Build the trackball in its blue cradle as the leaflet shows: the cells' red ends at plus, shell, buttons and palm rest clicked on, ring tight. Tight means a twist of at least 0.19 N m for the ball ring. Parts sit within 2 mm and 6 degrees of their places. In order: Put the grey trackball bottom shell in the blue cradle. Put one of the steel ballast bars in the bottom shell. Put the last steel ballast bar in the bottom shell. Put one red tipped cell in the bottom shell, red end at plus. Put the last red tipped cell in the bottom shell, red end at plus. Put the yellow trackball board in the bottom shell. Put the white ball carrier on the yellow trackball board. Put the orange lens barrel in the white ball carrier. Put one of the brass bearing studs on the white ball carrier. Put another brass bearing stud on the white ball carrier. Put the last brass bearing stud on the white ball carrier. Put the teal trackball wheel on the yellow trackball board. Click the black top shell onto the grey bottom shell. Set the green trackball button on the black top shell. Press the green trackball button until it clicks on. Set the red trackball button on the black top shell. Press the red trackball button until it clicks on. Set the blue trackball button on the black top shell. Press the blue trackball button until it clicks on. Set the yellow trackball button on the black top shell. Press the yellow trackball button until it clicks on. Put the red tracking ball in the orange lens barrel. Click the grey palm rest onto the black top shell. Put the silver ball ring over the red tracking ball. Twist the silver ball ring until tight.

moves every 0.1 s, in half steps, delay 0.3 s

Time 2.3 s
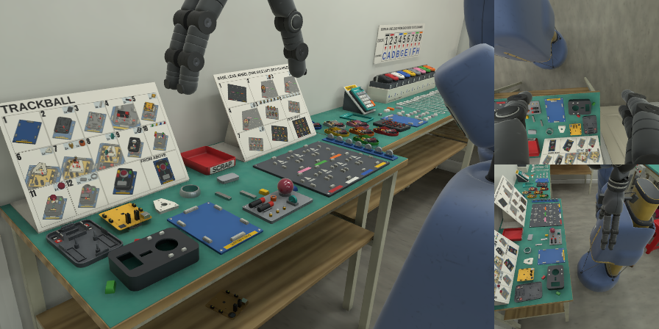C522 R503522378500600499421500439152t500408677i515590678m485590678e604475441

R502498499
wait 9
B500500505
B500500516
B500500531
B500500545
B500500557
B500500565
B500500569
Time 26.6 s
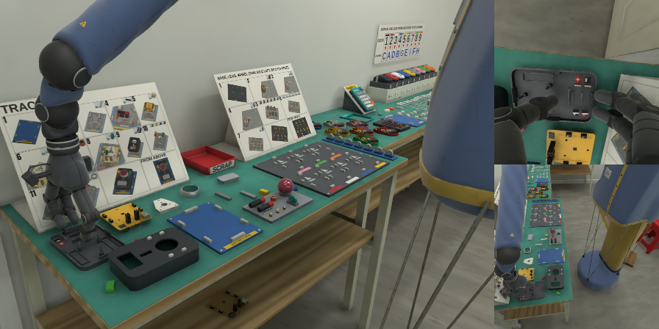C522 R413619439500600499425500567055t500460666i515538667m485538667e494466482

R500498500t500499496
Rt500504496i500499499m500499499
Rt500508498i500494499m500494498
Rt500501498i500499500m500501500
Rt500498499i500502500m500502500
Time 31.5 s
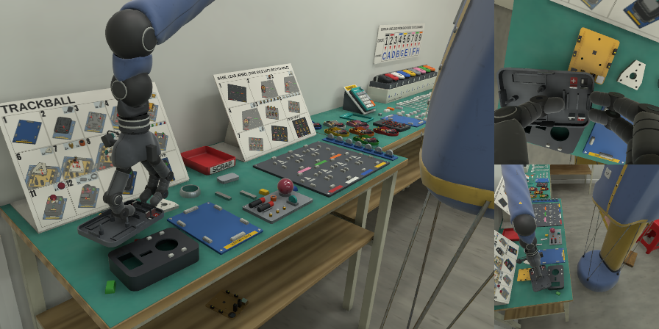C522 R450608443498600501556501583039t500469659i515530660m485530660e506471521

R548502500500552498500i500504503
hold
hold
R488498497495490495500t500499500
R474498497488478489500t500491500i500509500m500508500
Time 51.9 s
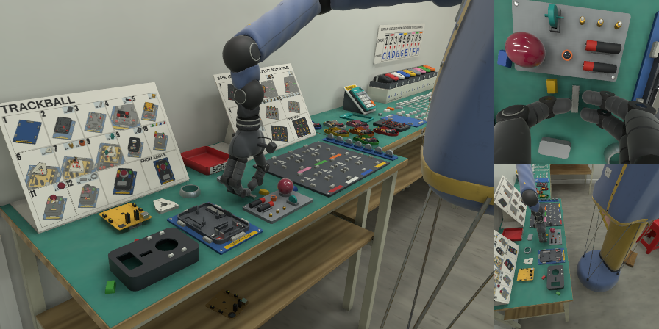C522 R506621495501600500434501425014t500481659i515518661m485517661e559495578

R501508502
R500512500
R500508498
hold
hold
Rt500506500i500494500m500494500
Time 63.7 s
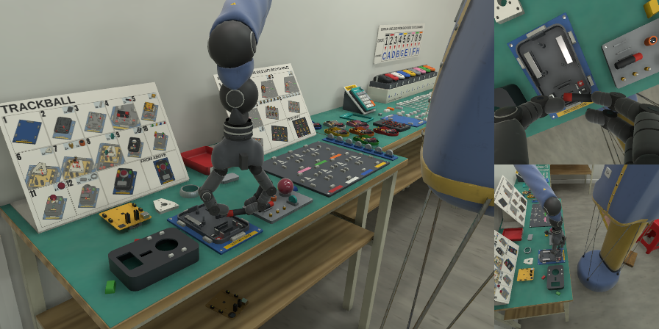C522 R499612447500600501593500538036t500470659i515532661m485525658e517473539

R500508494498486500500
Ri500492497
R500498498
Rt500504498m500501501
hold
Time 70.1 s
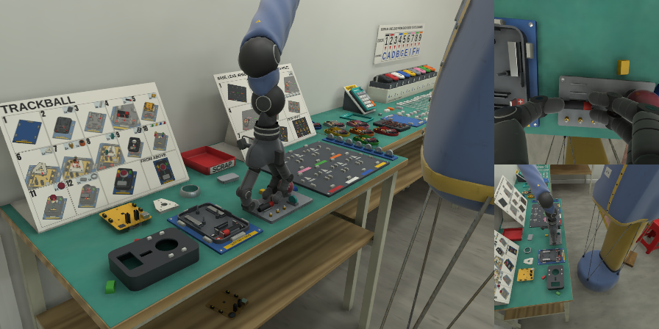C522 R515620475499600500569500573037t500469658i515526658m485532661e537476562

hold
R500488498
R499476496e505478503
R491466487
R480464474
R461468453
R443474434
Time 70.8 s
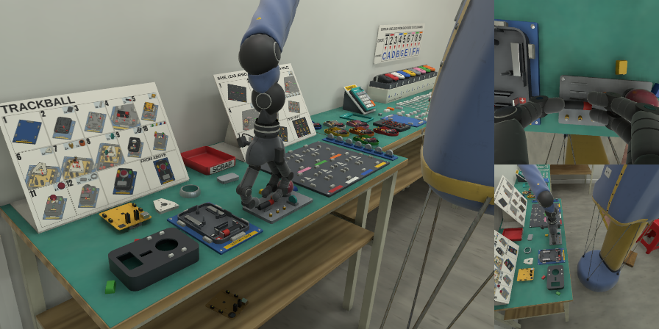C522 R515617474499600500569501573037t500469659i515525658m485532661e536472562

R433484425e440492435
R431494422e440500429
R441504431e451512442
R452512444e461520451
R470518465
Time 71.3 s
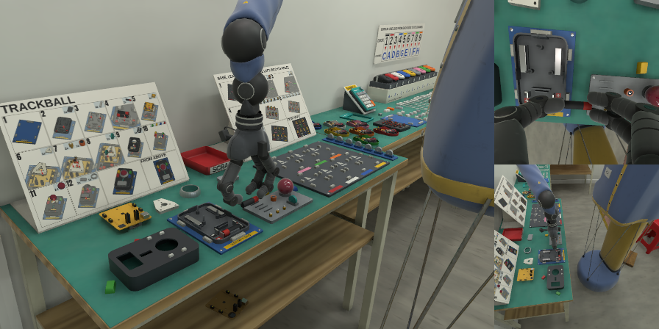C522 R501611459500600501569500573037t500469659i515525658m485532661e522469546

R487520480
R496510491
R499502496
hold
hold
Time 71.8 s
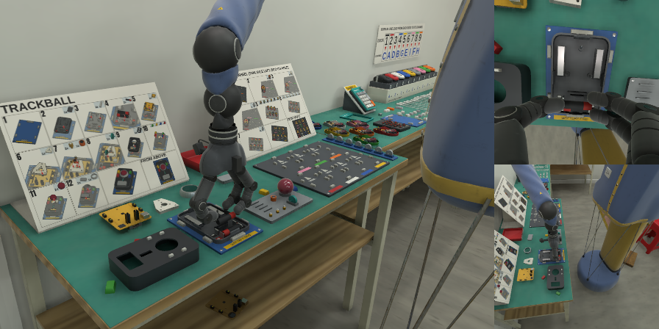C522 R492615448500600500569500572037t500469659i515525658m485532661e515473537

R502500499
R504502499
R504506499
R502508499502500500500
R499506498
R499502496
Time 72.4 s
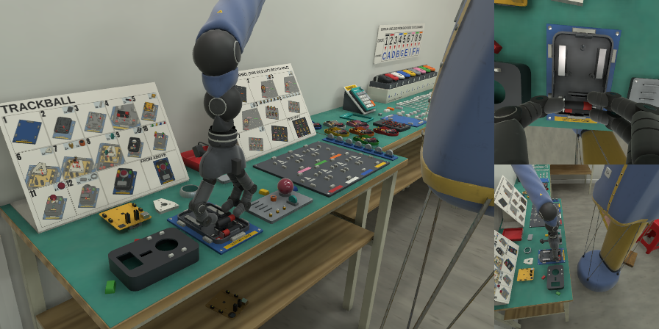C522 R492616448499600500569500573037t500469659i515525658m485532661e515473537

R501506496
R500512498
hold
hold
hold
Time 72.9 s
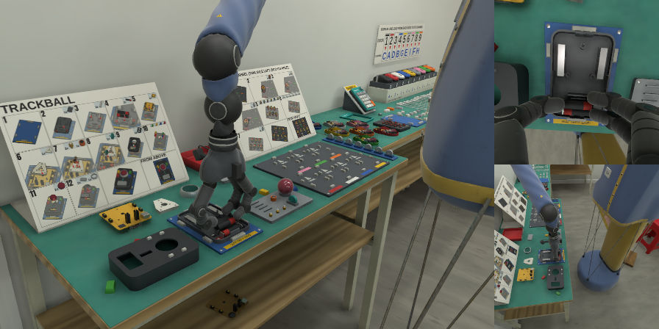C522 R492618448499600501569500573037t500469659i515525658m485532661e515475536

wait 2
Rt500504498m500493498
Rt500501499m500498499
Rt500499500i500501500m500501500
Rt500498500i500502500m500502500
Rt500496500i500504500m500504501
Rt500495500i500507501
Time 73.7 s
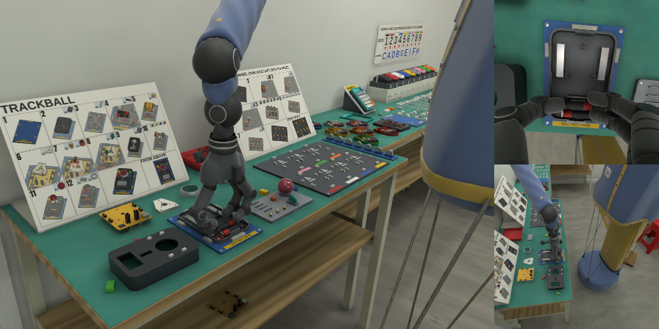C522 R492619448499600501569500573037t500469659i515525658m485532661e515476536

Ri500507501m500501499
hold
hold
Ri500501501
hold
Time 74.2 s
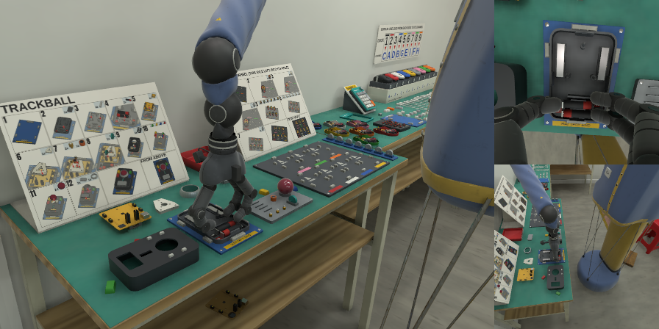C522 R492619448499600501569500573046t500464658i515532659m485535661e515476536

hold
R500494498
R500484498
R499474498500502500500t500504500i500496500m500496500
R488470499500514500500t500512500i500488500m500488500
R473470499500526500500i500488500m500488500
R448474501500546500500t500501500i500501500m500500499
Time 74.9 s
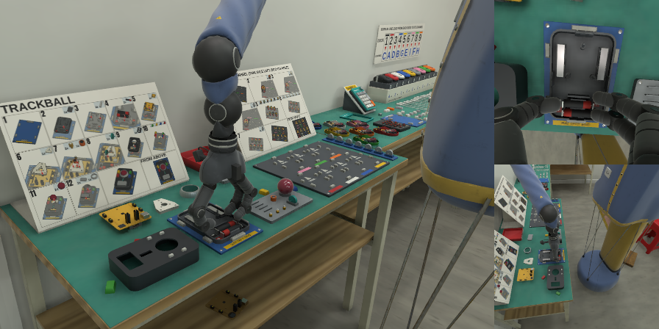C522 R491617449499600501569500572048t500464658i515534660m485535660e515474537

R427478504500564500500t500501499i500500499m500500499e497500495
R414482505500576500500t500499500i500496500m500496500
R408486505502582500500t500503500i500495500m500496500
R406492505502584500500t500504500i500496500m500496500
R406496505500586502500t500501500i500500501m500500501
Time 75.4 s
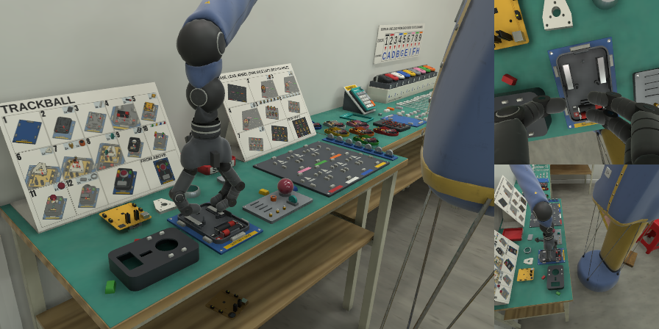C522 R478610450500600501592500538031t500473658i515526660m485527659e515473536

R408500505501584502500t500501499i500498499m500498499e485534480
R414504505501578502500t500502500i500499500m500498500e478530472
R425508501501566502500t500501500m500499500
R441510504501552502500t500503499i500497499m500497499
R463514501501536502500t500501500i500499500m500499500
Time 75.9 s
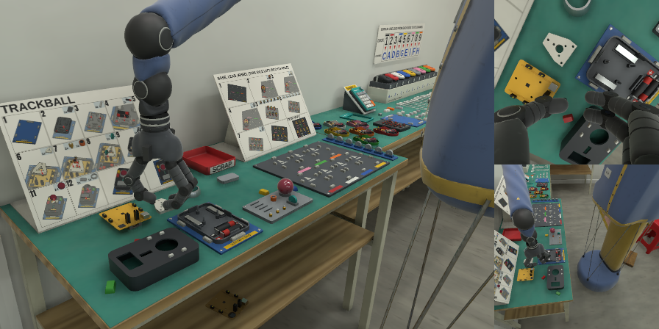C522 R455609452501600501594499467024t500475658i515522660m485522660e511480532

R478516498501520502500t500502499i500498499m500498499
R490510498501508502500t500500501i500501501m500501501
hold
hold
R502498499
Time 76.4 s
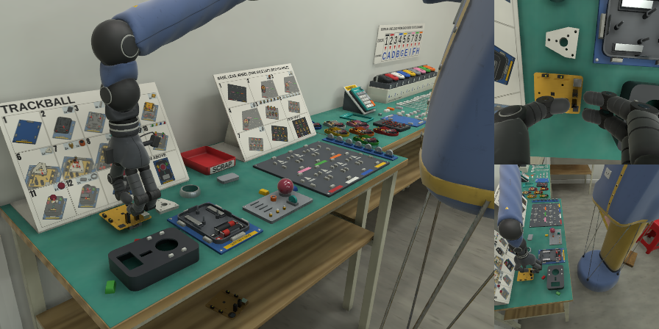C522 R440613453501600501571500429019t500478658i515520659m485520659e508487526

R502498499500500500500
R500498498
R500502498
R500506498
R500514498
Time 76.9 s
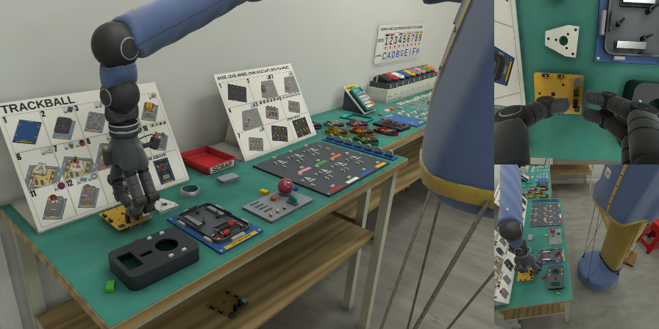C522 R440614453500600501570500429020t500478658i515520660m485521660e508487526

R500524498
R500524498
hold
hold
R501496496t500504500i500496500m500496500
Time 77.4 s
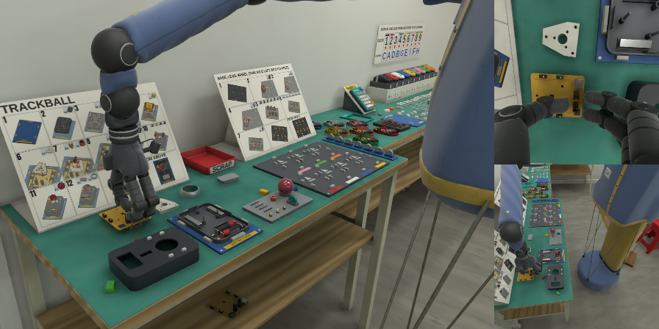C522 R440617453501600501570500429020t500478658i515520660m485521660e508490525

Rt500505500i500495500m500495500
Rt500505500i500495500m500495500
Rt500504500i500495500m500495500
Rt500503500i500495500m500495500
Rt500503500i500495500m500495500
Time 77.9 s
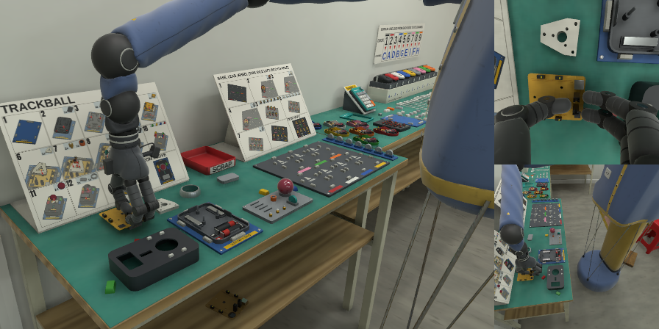C522 R440619453500600501570500429012t500482658i515517660m485517660e508491525

Rt500499500i500495500m500495500
Rt500501499i500499499m500499499
Rt500504497i500498498m500498498
Rt500507496i500496497m500497497
Rt500507496m500496497
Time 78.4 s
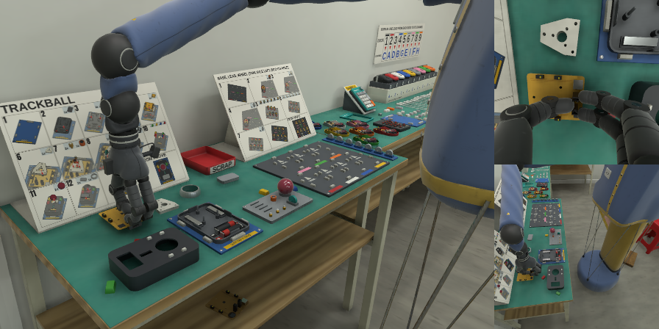C522 R440619453500600501570500429005t500484659i515511661m485512661e508491525

Rt500507496i500494497m500495497
Rm500495498
hold
hold
R500484498
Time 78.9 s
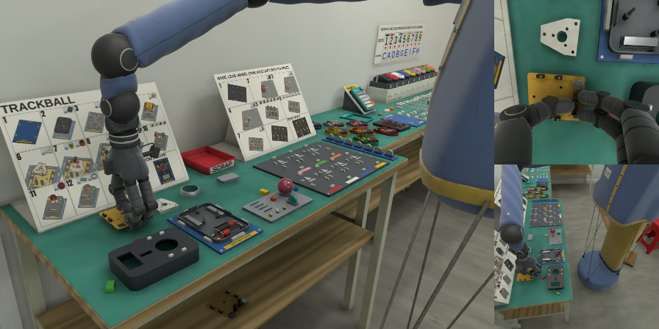C522 R440619453500600501570500429004t500485658i515511660m485511659e508491525

R507468498
R527460499
R554462497501500502500e517474531
R587468498e524476543
R615476494504498501500
R627486495504498501500
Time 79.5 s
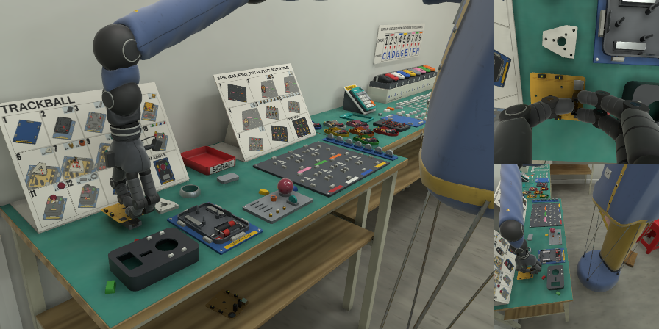C522 R442614453500600501570501429003t500485658i515511660m485511659e509488527

R627494495504498501500
R617502495
R605512494502500500500
R573520496
R542522496502500499500
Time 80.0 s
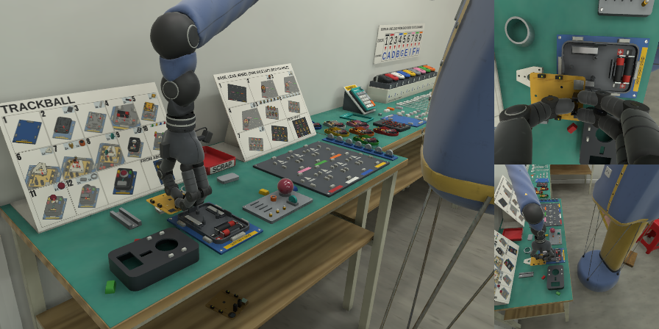C522 R475608452496600504571506430003t500485658i515511660m485511659e518484542

R519514497
Re485448480
hold
hold
hold
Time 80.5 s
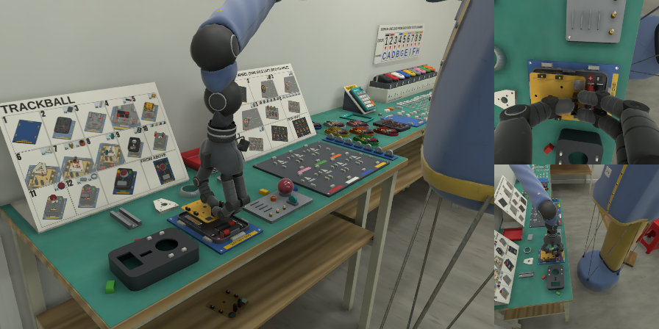C522 R489613452495600505571507430003t500485658i515511660m485511659e519488543

hold
hold
R501502496502498500500
R501506494503498503500
R501510496
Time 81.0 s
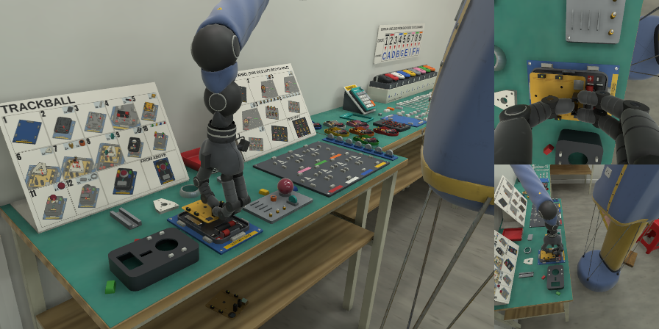C522 R489613452496600505571507430003t500485658i515511660m485511659e517481541

R500514498
R502516499
R502514499
R500506498
hold
